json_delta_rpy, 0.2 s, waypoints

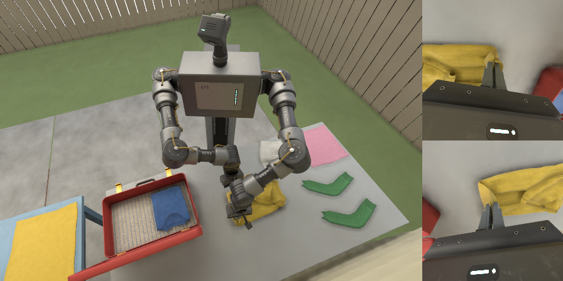R 433 91 99, 26 13 -96, -47 88 -1, 4. L 568 112 98, 4 2 -100, 23 -97 -1, 3. Base. Camera 849 35 1146, -57 -7 -82, -7 100 -3

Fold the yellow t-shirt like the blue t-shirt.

{"right": {"position": {"x": -0.1, "y": 0.0, "z": -0.1}, "rotation": {"roll": 0.0, "pitch": 0.0, "yaw": 0.1}, "grip": 0.02}, "left": {"position": {"x": -0.6, "y": -0.1, "z": 0.3}, "rotation": {"roll": 0.1, "pitch": -0.4, "yaw": 0.2}, "grip": 0.01}, "base": {"forward": 0.0, "left": 0.0, "turn_left": 0.3}}
